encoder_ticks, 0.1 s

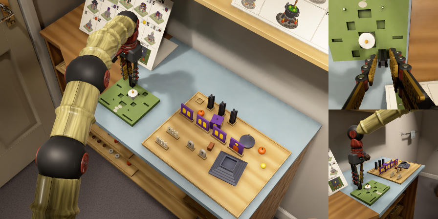R joints -7 55 14 48 1 61 30, 833 98 73, 2 2 -100, 41 91 3, 26. Torso joints 248. Base. Camera -185 -347 1305, 58 18 -80, 29 -96 0
1973,2676,2206,2595,2061,2743,2389,26,248,0,0,2048

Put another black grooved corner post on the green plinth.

1974,2675,2206,2595,2062,2743,2388,32,248,0,0,2048
